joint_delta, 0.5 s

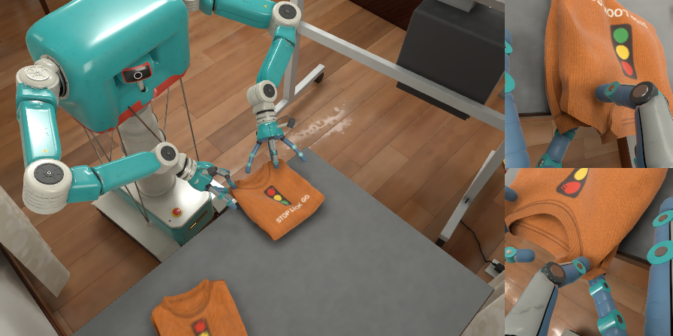R joints 84 54 -94 118 -159 43 62, 528 -86 799, 65 47 -60, -24 -62 -74, 1, tips 0 -8 125, 81 0 120, 0 6 128, -75 0 122. L joints 70 46 -75 104 -153 39 54, 583 54 805, 66 -53 -53, 34 -41 84, 19, tips 0 17 121, 84 0 117, 0 -15 120, -82 0 119. Torso joints 314. Base. Camera 1006 -577 1841, -37 46 -81, 78 63 0

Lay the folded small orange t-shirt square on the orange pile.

R500500500501500500500499t500521487i504500497m500468479r499500500 L503507507507506502500521t500509502i512500492m500488503r487500491 B500500500
